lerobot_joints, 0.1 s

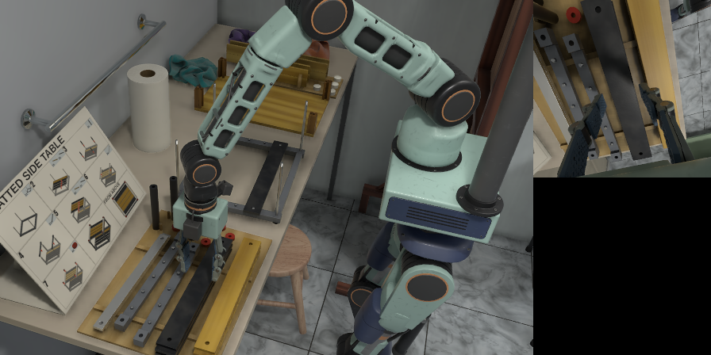R joints -34 50 0 101 1 29 126, 442 281 93, 0 0 -100, -100 4 0, 58. Torso joints 444. Camera 135 1094 1049, 17 -76 -63, -96 -27 7
{"j1.pos": -34.4, "j2.pos": 50.2, "j3.pos": -0.2, "j4.pos": 100.9, "j5.pos": 0.5, "j6.pos": 28.8, "j7.pos": 126.3, "grip.pos": 42, "t1.pos": 444.2}

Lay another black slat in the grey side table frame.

{"j1.pos": -34.4, "j2.pos": 50.1, "j3.pos": -0.2, "j4.pos": 101.0, "j5.pos": 0.5, "j6.pos": 28.7, "j7.pos": 126.3, "grip.pos": 42, "t1.pos": 444.2}
